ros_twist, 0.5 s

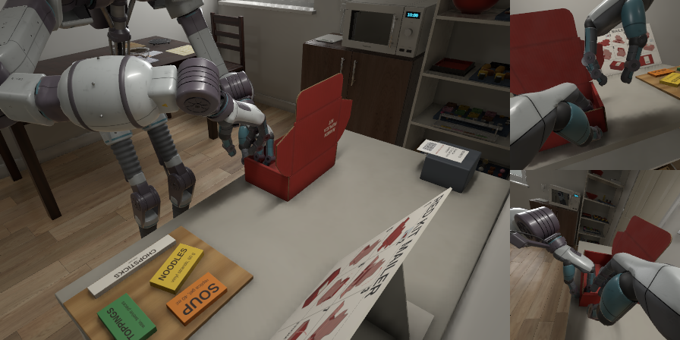R 695 -117 133, -25 11 -96, 33 94 3, 27, tips 21 34 153, 30 81 154, 6 82 155. L 671 -52 30, 18 -39 -90, -98 -5 -17, 2, tips 23 -48 153, 31 -70 155, 5 -70 154. Base. Camera 1247 -659 565, -57 61 -54, 74 67 -2

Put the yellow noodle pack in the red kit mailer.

right_twist: {linear: {x: 0.003, y: -0.007, z: 0.000}, angular: {x: -0.10, y: -0.04, z: 0.08}}
right_gripper: {position: 0.027}
right_thumb: {thumb_x: 0.000, thumb_y: 0.000, thumb_z: 0.000}
right_index: {index_x: 0.000, index_y: 0.000, index_z: 0.000}
right_middle: {middle_x: 0.000, middle_y: 0.000, middle_z: 0.000}
left_twist: {linear: {x: 0.000, y: 0.000, z: 0.000}, angular: {x: 0.00, y: 0.00, z: 0.00}}
left_gripper: {position: 0.032}
left_thumb: {thumb_x: -0.003, thumb_y: 0.031, thumb_z: 0.000}
left_index: {index_x: -0.002, index_y: -0.028, index_z: -0.001}
left_middle: {middle_x: 0.000, middle_y: -0.028, middle_z: -0.001}
cmd_vel: {linear: {x: 0.000, y: 0.000}, angular: {z: 0.000}}
